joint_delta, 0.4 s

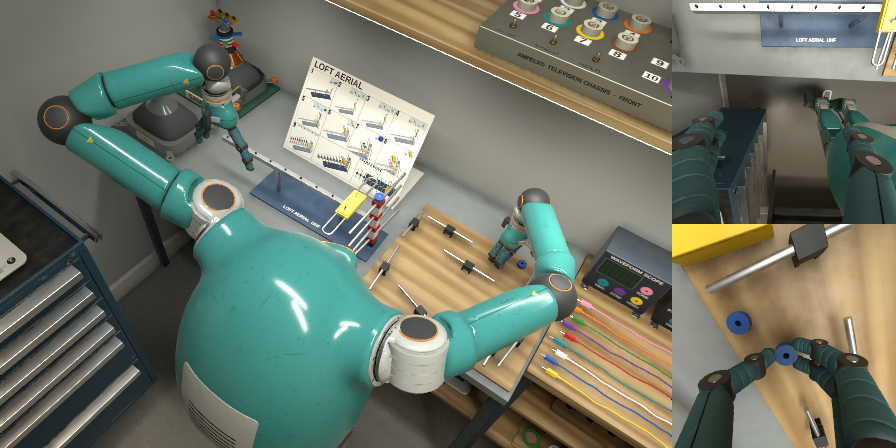R joints 84 48 -73 63 87 -80 -129, 595 -249 41, 0 0 -100, -95 32 0, 16, tips 0 -17 145, 12 17 146, -12 16 146. L joints 94 130 -51 135 -50 100 -55, 215 377 334, 0 0 -100, 0 -100 0, 126, tips 0 75 145, 12 -74 147, -12 -74 147. Torso joints 465. Base. Camera -361 -315 1186, 52 34 -78, 60 -80 6

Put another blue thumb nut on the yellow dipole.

R524515495514518481501485t500508497i500493498m500494498 L499498499500499499501500 B500500500
